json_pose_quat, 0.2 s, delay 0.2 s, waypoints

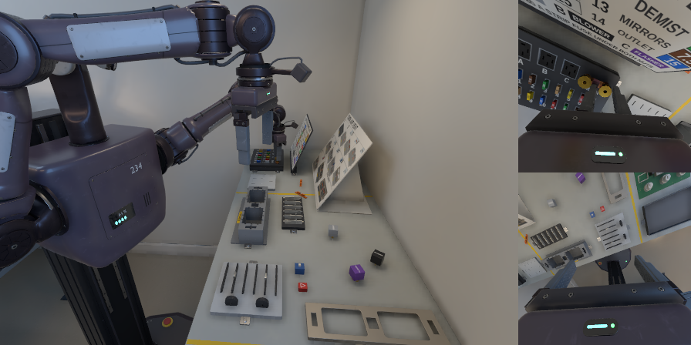R 436 79 356, 0 0 -100, 0 -100 0, 110. L 271 725 67, 0 0 -100, 61 -79 0, 30. Base. Camera 629 -380 536, -34 84 -43, 93 37 -2
{"right": {"position": [0.436, 0.079, 0.356], "rotation": [0.001, 1.000, 0.000, -0.001], "gripper": 0.110}, "left": {"position": [0.271, 0.725, 0.067], "rotation": [0.000, 0.947, 0.321, 0.000], "gripper": 0.030}, "base": [0.000, 0.000, 0.000]}

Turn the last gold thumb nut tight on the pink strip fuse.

{"right": {"position": [0.437, 0.079, 0.355]}, "left": {"position": [0.271, 0.725, 0.066], "rotation": [-0.002, 0.841, 0.541, 0.002]}}
